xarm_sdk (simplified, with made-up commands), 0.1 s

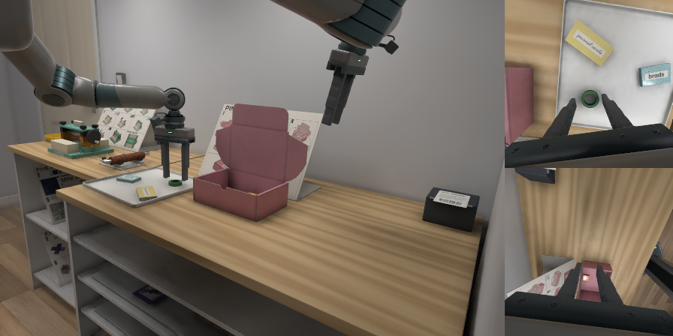R 740 -227 277, -2 21 -98, -99 -11 0, 37. L 611 274 38, 0 -1 -100, -36 93 0, 62. Base. Camera -37 -671 375, 71 65 -26, 68 -73 4
right.set_servo_cartesian([740.1, -227.4, 276.9, 179.9, 12.0, -83.9])
right.set_gripper_position(246)
left.set_servo_cartesian([611.2, 273.5, 37.6, -179.8, -0.3, -158.8])
left.set_gripper_position(415)
base.move(0.0, 0.0, 0.0)

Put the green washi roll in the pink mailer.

right.set_servo_cartesian([740.1, -227.5, 276.9, 179.9, 12.0, -83.9])
left.set_servo_cartesian([610.8, 275.3, 19.4, -179.7, -0.1, -158.8])
